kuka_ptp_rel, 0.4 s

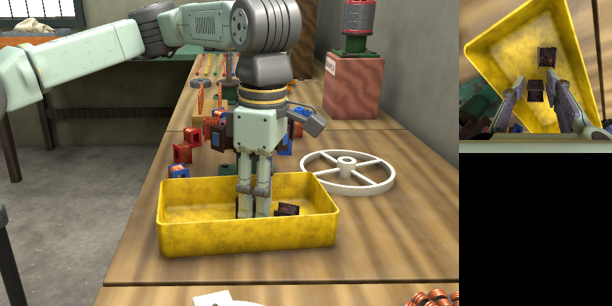R joints -53 101 82 109 77 94 -42, 687 -19 38, 0 0 -100, -26 -97 0, 40. Torso joints 561. Base. Camera 708 -534 328, -12 92 -38, 99 12 -1

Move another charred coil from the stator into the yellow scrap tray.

PTP_REL {A1 0.07, A2 1.23, A3 -1.51, A4 -1.07, A5 -1.58, A6 1.21, A7 0.54}
GRIP(40.2)
